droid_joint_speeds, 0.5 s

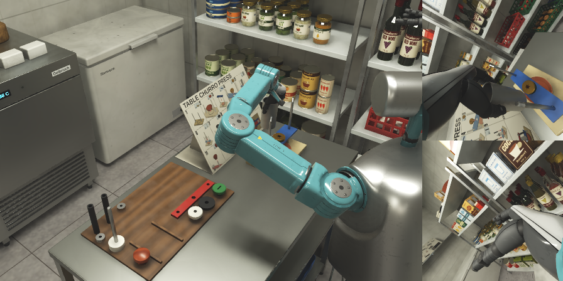R joints 93 42 -7 127 34 -107 119, 500 -316 547, 87 50 3, 50 -87 -2, 96, tips 15 -12 123, 21 106 124, 4 106 125. L joints 127 39 -99 93 102 -52 -16, 606 113 241, 31 7 -95, -41 91 -7, 50, tips 15 -14 125, 24 -78 125, 6 -78 125. Torso joints 210. Base. Camera -437 817 991, 74 -33 -59, -41 -91 0

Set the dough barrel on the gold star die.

[-0.01, 0.00, 0.00, 0.00, 0.00, 0.01, 0.00, 0.00, 0.000, 0.000, 0.000, 0.000, 0.000, 0.000, 0.000, 0.000, 0.000, -0.10, -0.13, -0.13, 0.16, -0.31, 0.21, 0.37, 0.63, 0.000, 0.000, 0.000, 0.000, 0.000, 0.000, 0.000, 0.000, 0.000, 0.002, 0.000, 0.000, 0.000]
